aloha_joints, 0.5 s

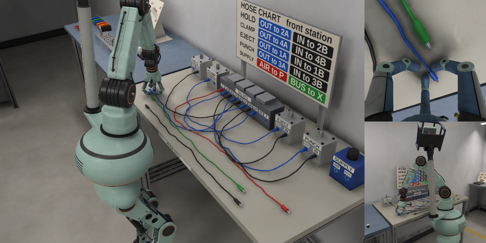R joints -46 28 123 0 17 -72, 269 332 1, 2 14 -99, -47 87 11, 23, tips 0 -19 132, 17 10 133, -17 10 133. Torso joints 291. Base. Camera -400 -1325 1004, 37 74 -56, 87 -48 -7
[-0.808, 0.497, 2.146, -0.005, 0.303, -1.257, 0.16, 0.000, -0.019, 0.132, 0.017, 0.010, 0.133, -0.017, 0.010, 0.133, 0.291, 0.000, 0.000, 0.000]

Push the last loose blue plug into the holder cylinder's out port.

[-0.818, 0.499, 2.149, -0.024, 0.305, -1.221, 0.00, 0.000, -0.012, 0.132, 0.008, 0.005, 0.132, -0.008, 0.004, 0.132, 0.291, 0.000, 0.000, 0.000]
